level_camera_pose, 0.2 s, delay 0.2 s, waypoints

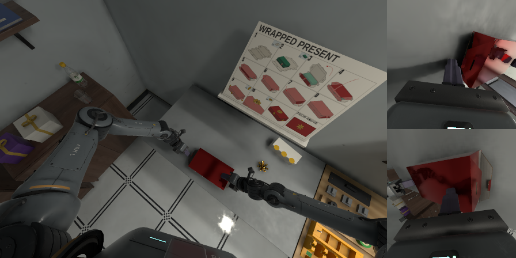R 175 818 43, -48 82 32, 68 58 -45, 0. L -42 873 185, 44 85 -29, 70 -53 -47, 0. Base. Camera 890, 0 92 38, 100 0 0
R544704261452582532568558455000 L490718296544585471570447453000 B500500500

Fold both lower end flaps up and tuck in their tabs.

R556704253452582532568558455000
